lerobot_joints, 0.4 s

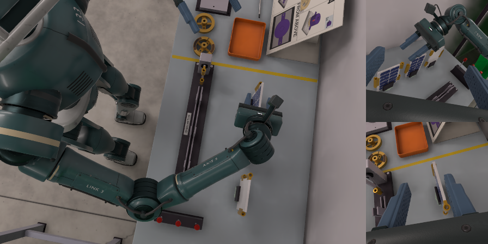R joints 62 16 -46 72 -95 75 -47, 575 18 241, 8 75 -66, 100 -7 5, 47. L joints 30 51 -2 139 -103 63 16, 416 148 409, 63 -72 -29, -72 -68 11, 110. Torso joints 489. Base. Camera 410 -262 1070, -4 21 -98, 98 18 0
{"right_j1.pos": 61.9, "right_j2.pos": 15.7, "right_j3.pos": -45.8, "right_j4.pos": 71.9, "right_j5.pos": -95.5, "right_j6.pos": 75.2, "right_j7.pos": -47.4, "right_grip.pos": 43, "left_j1.pos": 29.6, "left_j2.pos": 51.2, "left_j3.pos": -2.3, "left_j4.pos": 139.3, "left_j5.pos": -103.1, "left_j6.pos": 63.4, "left_j7.pos": 16.0, "left_grip.pos": 100, "t1.pos": 488.8, "forward.pos": 0.0, "left.pos": 0.0, "turn_left.pos": 0.0}

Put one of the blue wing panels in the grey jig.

{"right_j1.pos": 66.6, "right_j2.pos": 6.7, "right_j3.pos": -48.2, "right_j4.pos": 50.5, "right_j5.pos": -93.8, "right_j6.pos": 76.9, "right_j7.pos": -60.3, "right_grip.pos": 40, "left_j1.pos": 29.6, "left_j2.pos": 51.2, "left_j3.pos": -2.3, "left_j4.pos": 139.3, "left_j5.pos": -103.0, "left_j6.pos": 63.4, "left_j7.pos": 15.9, "left_grip.pos": 100, "t1.pos": 488.9, "forward.pos": -0.1, "left.pos": -0.1, "turn_left.pos": 0.0}
